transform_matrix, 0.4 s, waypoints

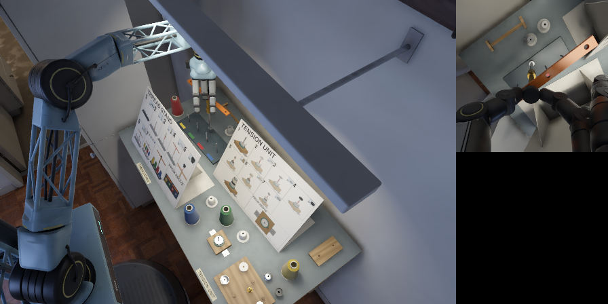R 714 460 1100, 0 0 -100, -46 -89 0, 23, tips 0 -26 175, 30 103 173, 0 20 178, -30 94 177. Base. Camera 419 -375 1982, 23 51 -83, 90 -44 -2
matrix: 0.886 -0.463 0.002 0.714 -0.463 -0.886 0.001 0.460 0.001 -0.002 -1.000 1.100; gripper: 0.023; thumb: 0.000 -0.026 0.175; index: 0.030 0.103 0.173; middle: 0.000 0.020 0.178; ring: -0.030 0.094 0.177
base: 0.000 0.000 0.000

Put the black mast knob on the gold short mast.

matrix: 0.921 -0.389 0.009 0.715 -0.389 -0.921 0.001 0.460 0.008 -0.005 -1.000 1.099; gripper: 0.025; thumb: 0.000 -0.027 0.175; index: 0.030 0.105 0.173; middle: 0.000 0.021 0.177
